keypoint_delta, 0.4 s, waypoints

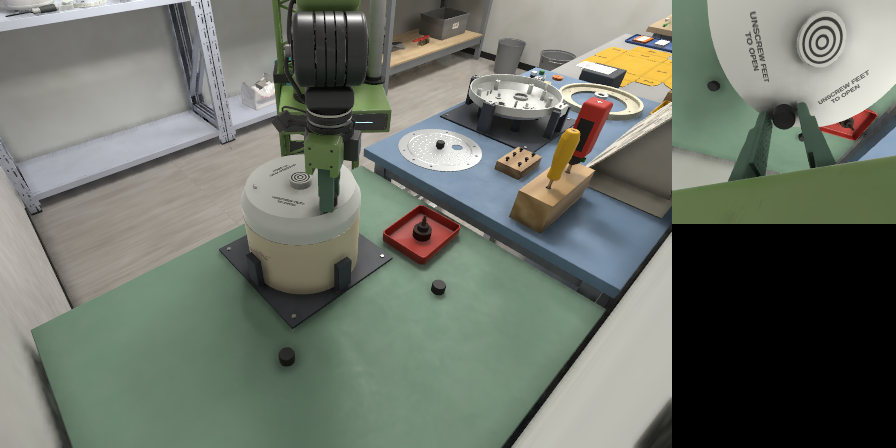R -9 406 521, 0 100 0, 20 0 98, 33. Base. Camera 585, 0 66 75, 100 0 0

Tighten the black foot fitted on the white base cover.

R500500500535500504465500495 B500500500
